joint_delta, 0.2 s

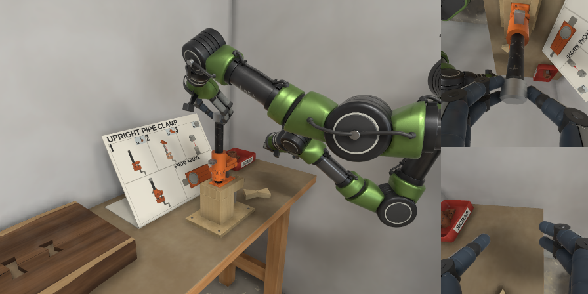R joints 6 9 120 -52 -83 154, 473 -463 160, -27 -80 -53, -95 32 -1, 66, tips 0 -42 146, 12 41 147, -12 41 147. L joints -26 75 41 34 -75 -168, 695 -239 339, -33 -52 -79, 85 -53 -1, 27, tips 0 23 144, 12 -21 146, -12 -21 146. Torso joints 495. Base. Camera 611 558 528, 9 -94 -33, -100 -10 1

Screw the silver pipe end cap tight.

R500500500500500500501t500500500i500501500m500501500 L498483538480497528485t500494499i500505499m500505499 B500500500
